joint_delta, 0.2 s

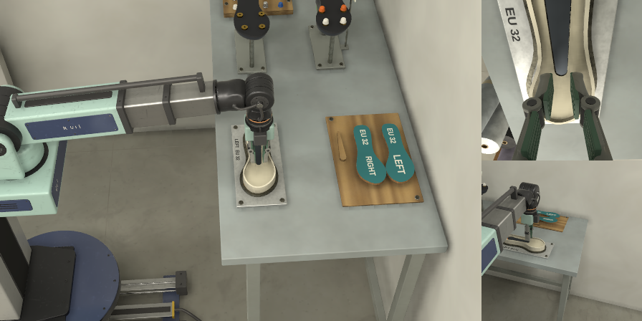R joints 3 97 87 87 0 -97 -93, 678 -29 864, 0 0 -100, 100 0 0, 19. Torso joints 521. Base. Camera 589 -1201 2212, 2 65 -76, 100 -6 -2

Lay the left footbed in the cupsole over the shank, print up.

R498499504504500501502540 B500500500
